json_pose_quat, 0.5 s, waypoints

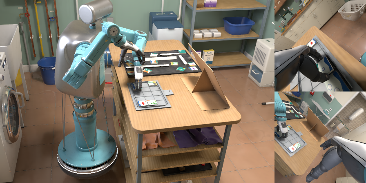R 361 -400 362, 0 0 -100, 92 38 0, 96, tips 15 -12 123, 21 106 124, 4 106 125. L 382 -72 40, -4 14 -99, -25 96 15, 50, tips 15 -12 124, 24 -77 126, 7 -77 125. Base. Camera 456 -1814 1050, -4 86 -52, 100 5 2
{"right": {"position": [0.361, -0.400, 0.362], "rotation": [0.000, 0.555, 0.832, -0.001], "gripper": 0.096, "thumb": [0.015, -0.012, 0.123], "index": [0.021, 0.106, 0.124], "middle": [0.004, 0.106, 0.125]}, "left": {"position": [0.382, -0.072, 0.040], "rotation": [0.009, 0.125, -0.989, -0.074], "gripper": 0.050, "thumb": [0.015, -0.012, 0.124], "index": [0.024, -0.077, 0.126], "middle": [0.007, -0.077, 0.125]}, "base": [0.000, 0.000, 0.000]}

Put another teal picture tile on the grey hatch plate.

{"right": {"rotation": [-0.001, 0.562, 0.827, 0.000]}, "left": {"position": [0.385, -0.075, 0.032], "rotation": [0.009, 0.124, -0.989, -0.074], "gripper": 0.035, "thumb": [0.016, -0.023, 0.123], "index": [0.024, -0.071, 0.125], "middle": [0.006, -0.072, 0.124]}, "base": [0.000, -0.001, 0.000]}
